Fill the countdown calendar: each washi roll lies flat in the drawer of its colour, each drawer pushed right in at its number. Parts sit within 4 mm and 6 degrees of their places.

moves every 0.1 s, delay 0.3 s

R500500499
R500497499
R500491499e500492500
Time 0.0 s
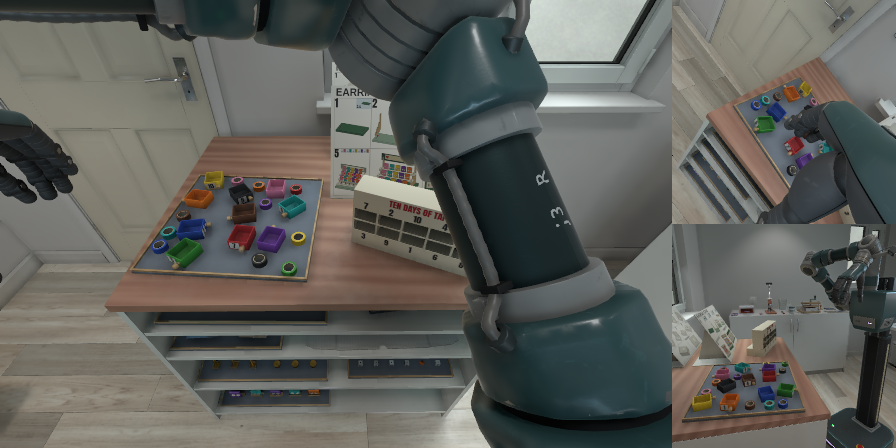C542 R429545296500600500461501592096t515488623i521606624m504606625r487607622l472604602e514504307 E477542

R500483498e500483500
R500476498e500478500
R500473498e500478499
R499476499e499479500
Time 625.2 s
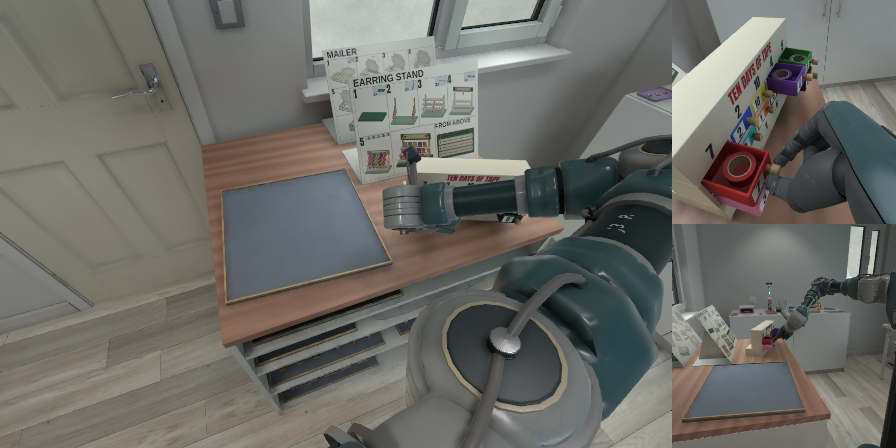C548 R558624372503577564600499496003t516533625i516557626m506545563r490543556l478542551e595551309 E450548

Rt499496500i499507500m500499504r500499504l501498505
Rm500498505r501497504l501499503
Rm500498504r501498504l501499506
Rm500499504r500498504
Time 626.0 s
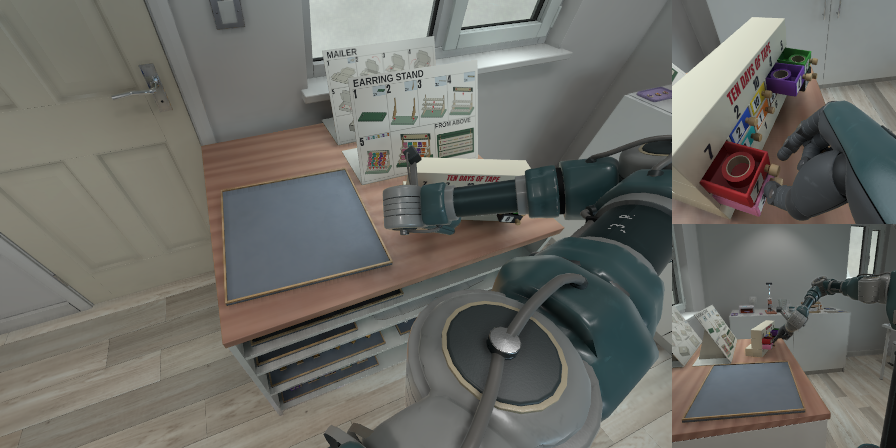C548 R558624372503577564600499496012t515527625i515566626m506542571r490539564l479539558e595551309 E450548

R500484496500501501500m500501501
R501486498497502502500m500501501
R503490502494502504500t500498500i500502500m500501501
R504493506492502506500t500492500i500508500
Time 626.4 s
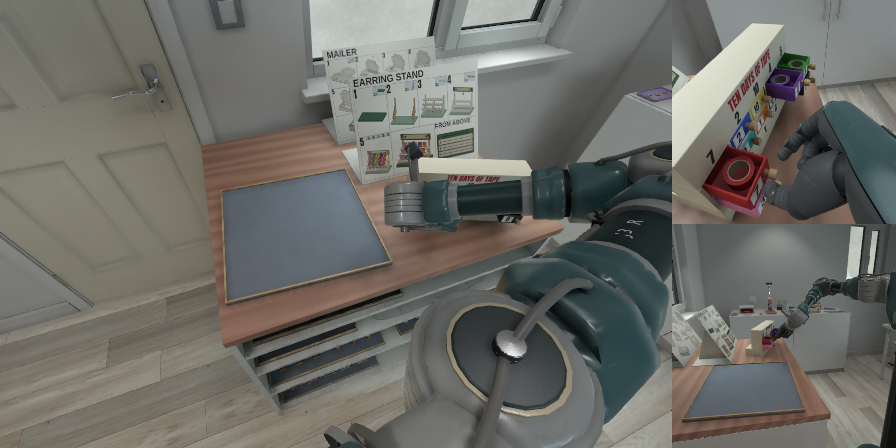C548 R558621371503577564600500496013t515527625i515566626m507543573r490540566l478539560e596552307 E450548

R505496508491503508500t500487500i500513500
R505497508491504508500t500487500i500513500
R506497508491504508500t500492500
R505497508491503508500i500503500
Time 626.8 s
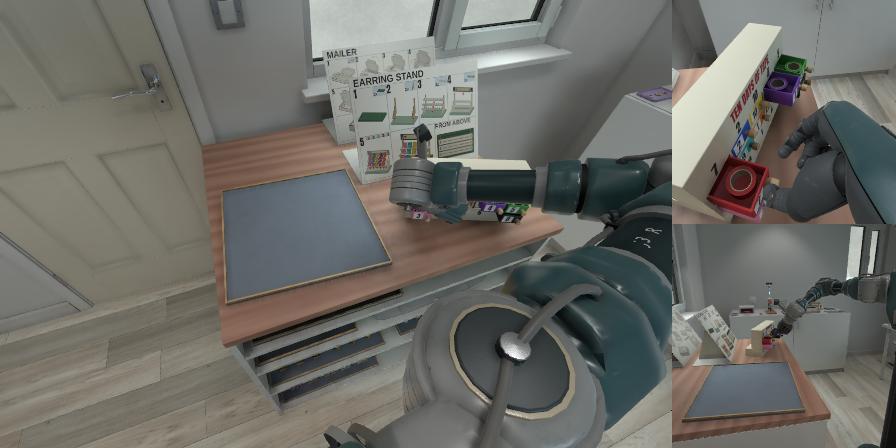C548 R559617372499582557600506492021t515522625i515572626m507544574r490540566l478539560e598552304 E450548

R505498507491503507500
R504498505494502505500
R502498503496501503500
R501499501
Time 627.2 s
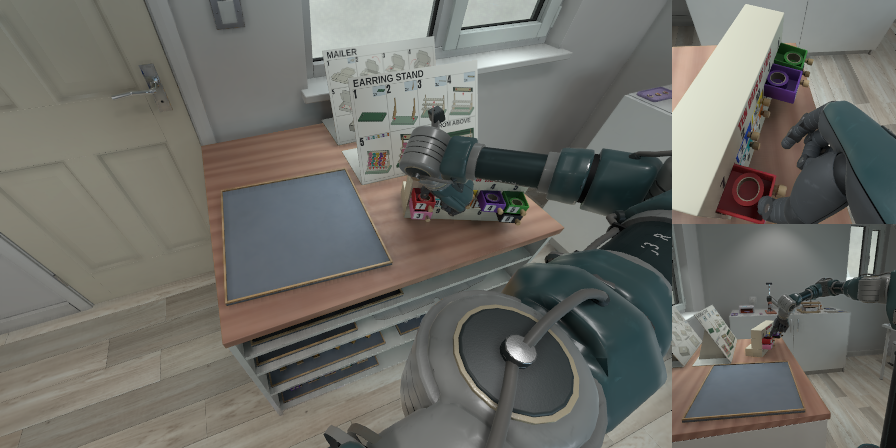C548 R562616375492589545598516486036t515512625i515582626m507544574r490540566l478539560e599553303 E450548

hold
hold
hold
R500505503e498503504
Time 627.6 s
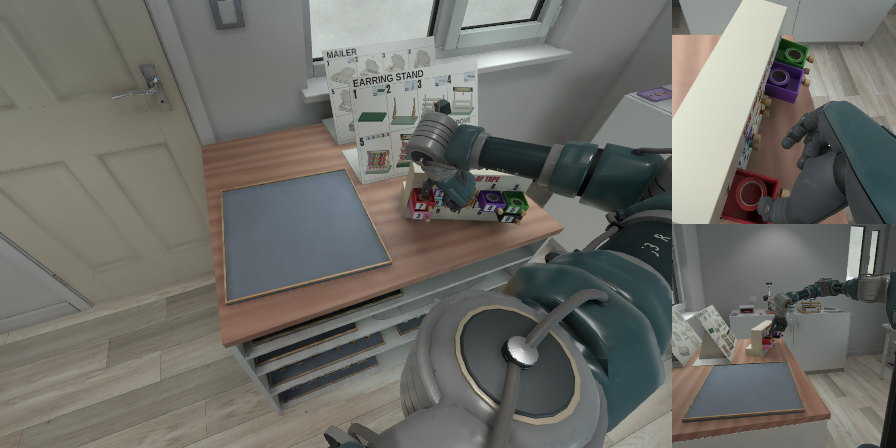C548 R562616377489591540597519483036t515512625i515582626m507544574r490540566l478539560e599553303 E450548

R502510506e497503506
R503512507e497502506
R503511505e498500505
R503511503e498500504
R503510503e498500504
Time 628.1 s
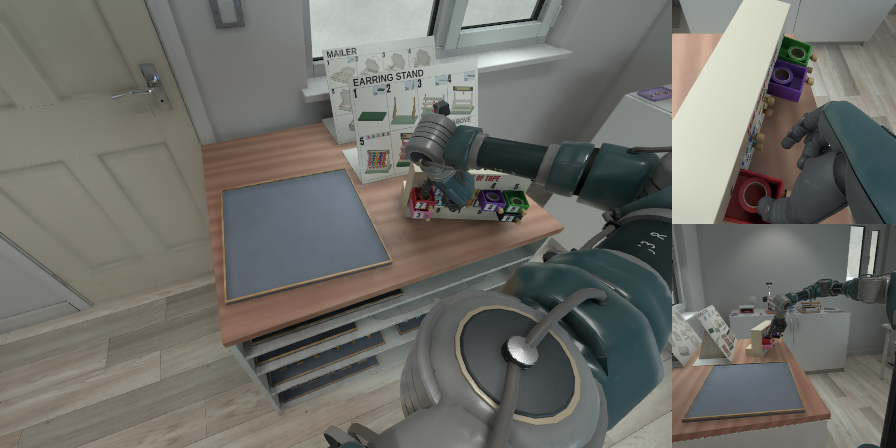C548 R563618378490591540597519483036t515512625i515582626m507544574r490540566l478539560e598553304 E450548

R501507503e497500505
R498503503e497500506
R496500503e496501505
R495499502
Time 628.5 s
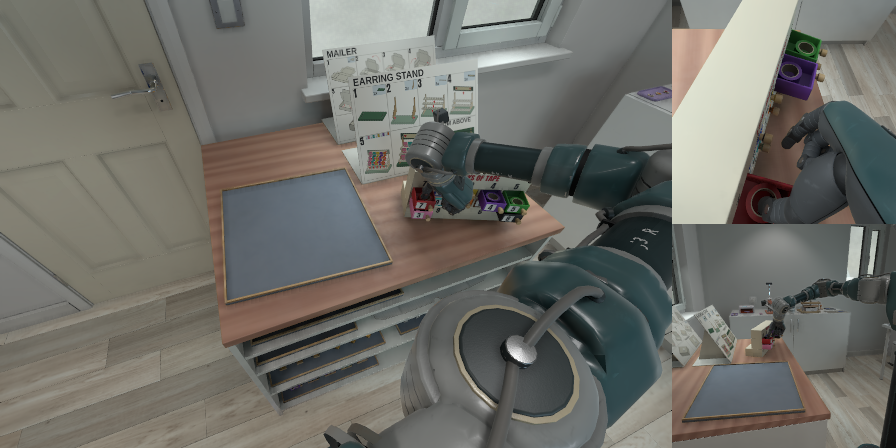C548 R564623380490591541597519483036t515512625i515582626m507544574r490540566l478539560e597553306 E450548

R497499501
R498497500
R497491496
R495485492500501500500
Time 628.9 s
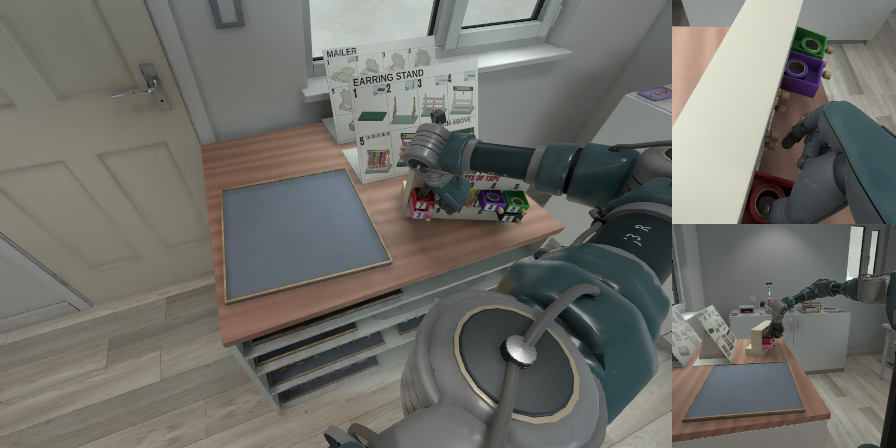C548 R563624382490591540597519483036t515512625i515582626m507544574r490540566l478539560e596553307 E450548

R494482491500504501500
R493481492499508502500
R493482492498512503500
R493484493498514504500
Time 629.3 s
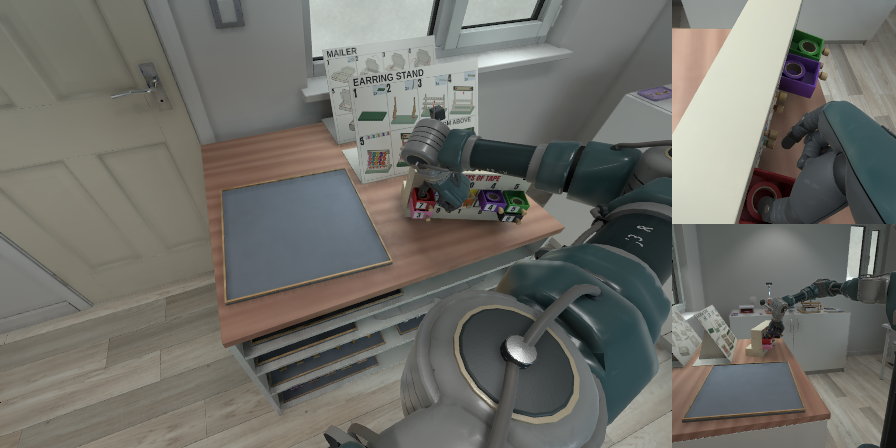C548 R562621381490591540597519483036t515512625i515582626m507544574r490540566l478539560e597553307 E450548

R494488495499511504500
R497492496499507502500
R499496497499504501500
R499498499
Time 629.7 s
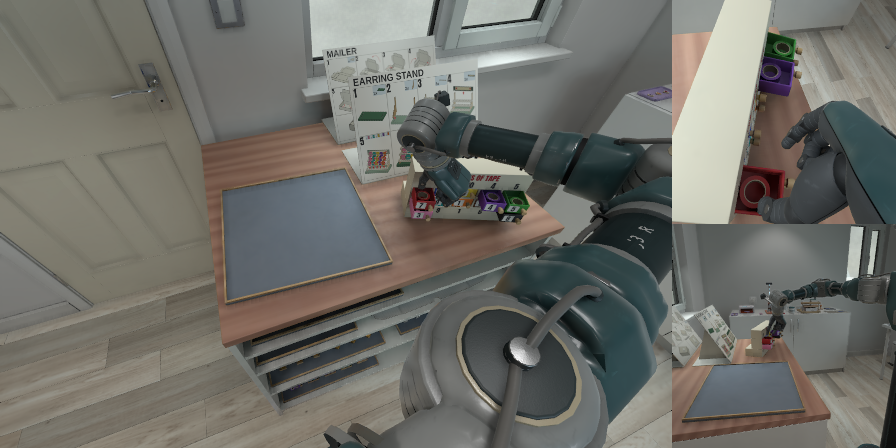C548 R560613378492591540592522468036t515512625i515582626m507544574r490540566l478539560e596553308 E450548

hold
hold
R499498499500502501500t500498500i500503500
R499496499500505502500t500492500i500508500e498504501
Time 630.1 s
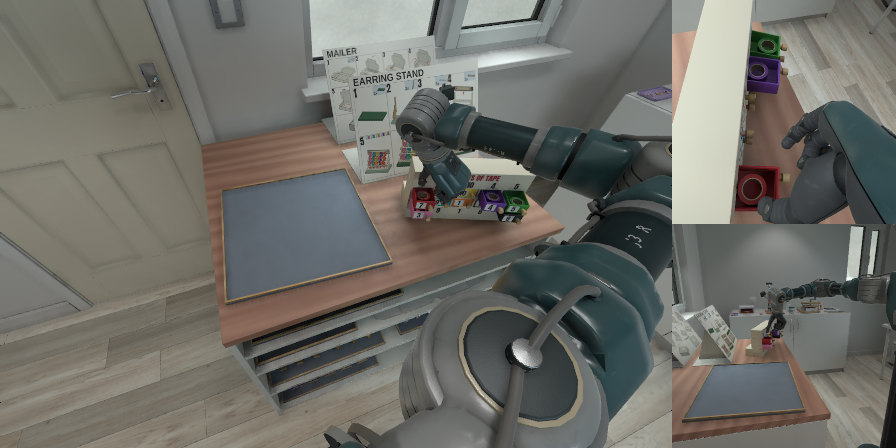C548 R559611377493591540589524461036t515512625i515582626m507544574r490540566l478539560e595554309 E450548

R499493500499510504500t500489500i500511500e498504503
R498491500499514506500e496504505
R498489501499516507500e497499505
R498488501500517508500e498495504
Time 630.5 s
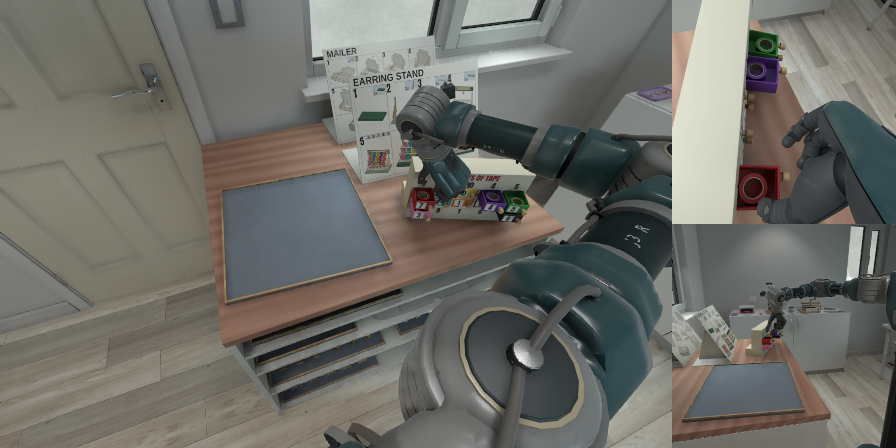C548 R559611377493591540587525458041t515509625i515585626m507544574r490540566l478539560e595554309 E450548

R498489500500517507500
R497490501500517507500
R497491502501517507500
R496493502502517508500
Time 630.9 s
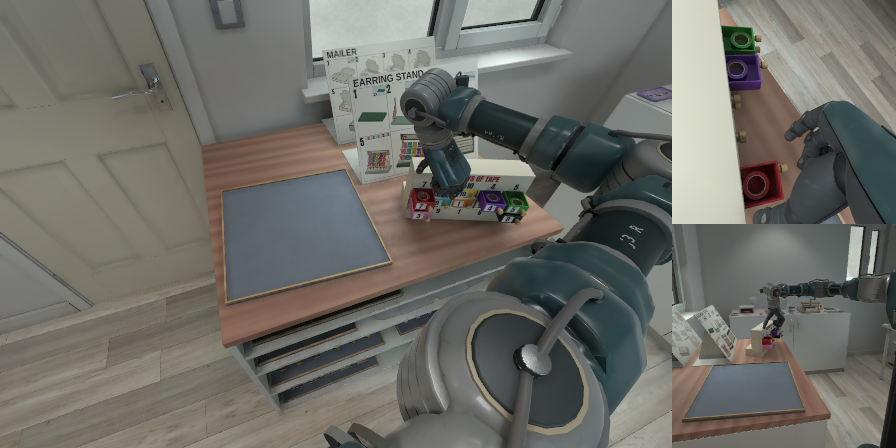C548 R558607378493591540573533440053t515500625i515593626m507544574r490540566l478539560e594555311 E450548

R496497502502517507500
R496501503502517507500
R496505503503517507500
R496507502504517507500
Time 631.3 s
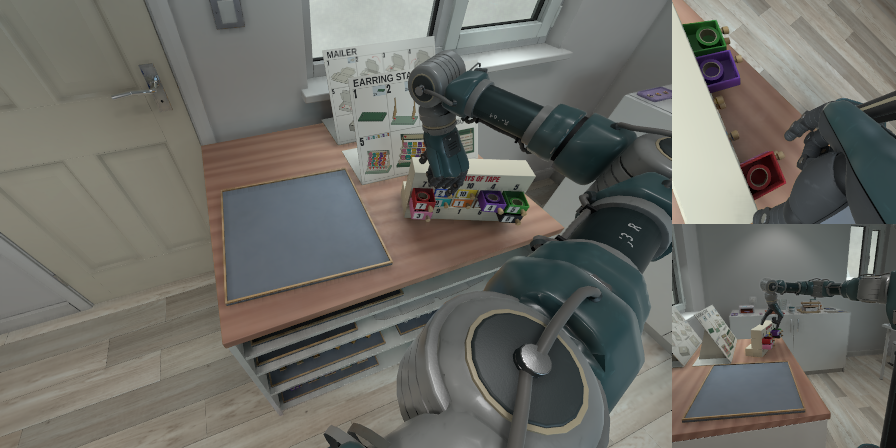C548 R557603379494590543552540424053t515500625i515593626m507544574r490540566l478539560e593555312 E450548

R497508500504517506500
R497509500504516506500e503505495
R497509500504516506500e502506497
R498508500504515505500
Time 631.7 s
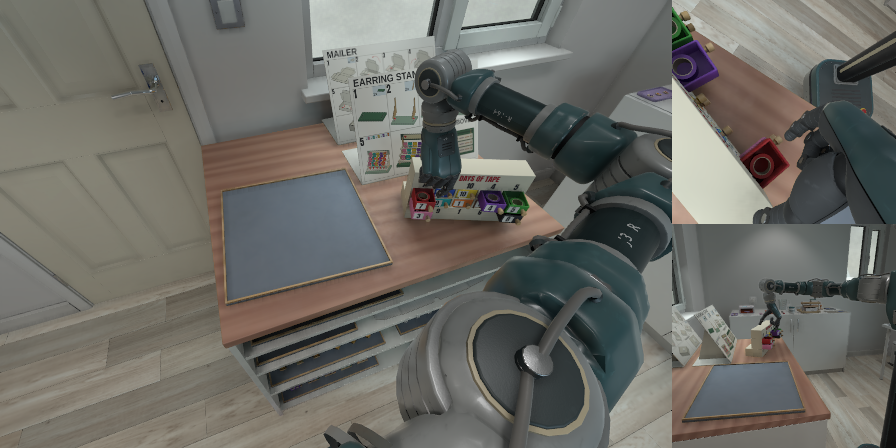C548 R555605381496588548527547416053t515500625i515593626m507544574r490540566l478539560e593555312 E450548

R499506499503511504500
R499504499502507502500
R499502499501504501500
hold
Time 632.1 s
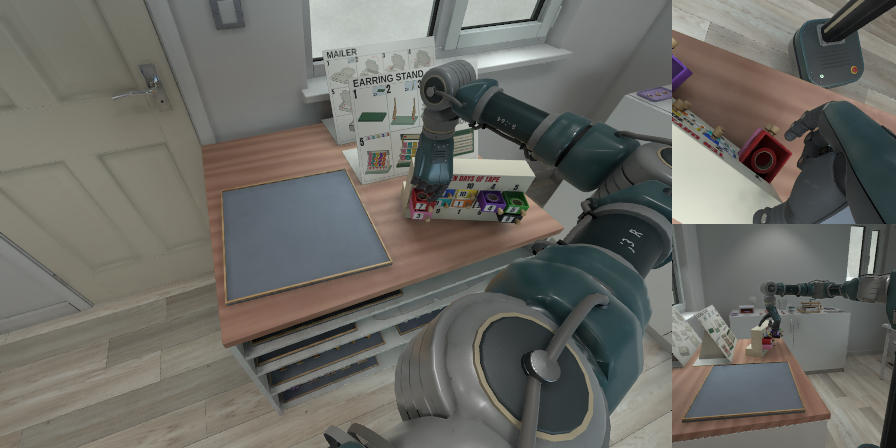C548 R555609382501585553503553415053t515500625i515593626m507544574r490540566l478539560e594557310 E450548

hold
hold
R499503498502499500500
R499508498503499500500
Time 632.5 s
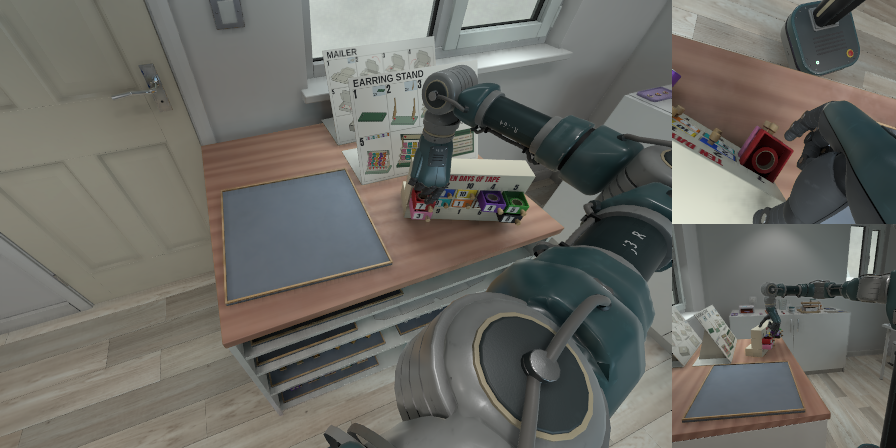C548 R555610382503584555496555416053t515500625i515593626m507544574r490540566l478539560e595557309 E450548

R500509499504499500500
R500506499504500500500
R500504498
R500504498501500500500
Rt501502500
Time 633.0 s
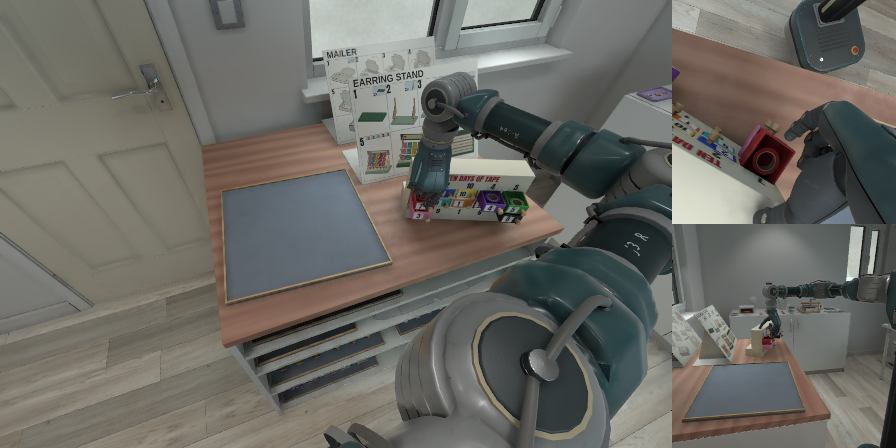C548 R554613382503582558497558418053t515500625i515593626m507544574r490540566l478539560e596557308 E450548

hold
hold
R500502500501500500500t501505501
R500504500502500500500
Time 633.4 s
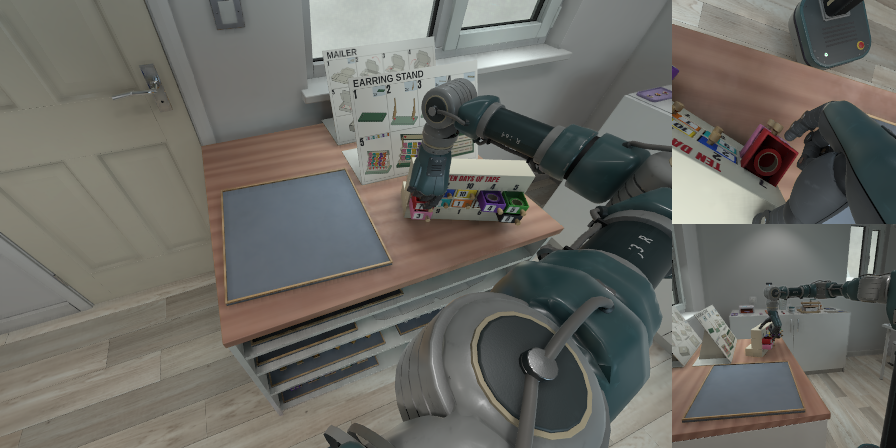C548 R555614382503580560497560420056t514497624i515593626m507544574r490540566l478539560e596557307 E450548

R500505499502500499500t502506501
R499506499501500499500
R499505500500500500500t502508501
Rt501510501
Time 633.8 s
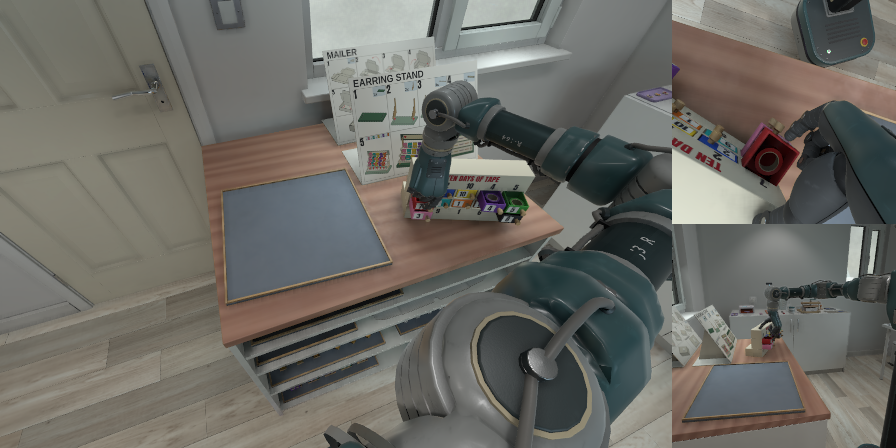C548 R555615382503578562497562422057t514497624i515593626m507544574r490540566l478539560e597557307 E450548

Rt501511501
Rt501512501
R501503500499500500500t501513501
R501506500502501499500t501513501
R501507499504501499500t501513501
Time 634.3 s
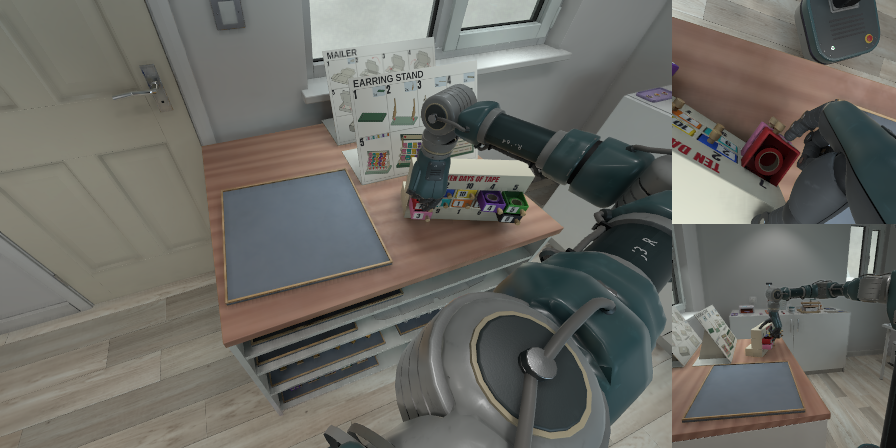C548 R554615382503577564497564423058t515496624i515593626m507544574r490540566l478539560e597557306 E450548

R501506499503500500500t502514501
R501505500501500500500
R501503500t502515501i500498500
R501502501500500500500t502516501
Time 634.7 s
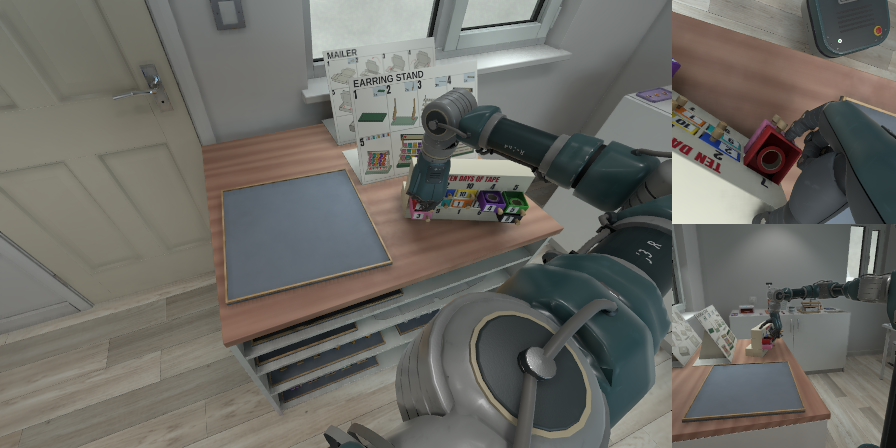C548 R555616383503573568497568427057t514497624i515594625m507544574r490540566l478539560e598557305 E450548

Ri500497500
Rt503516501i500496500
R500503500i501495501
Rt504516501i501494501
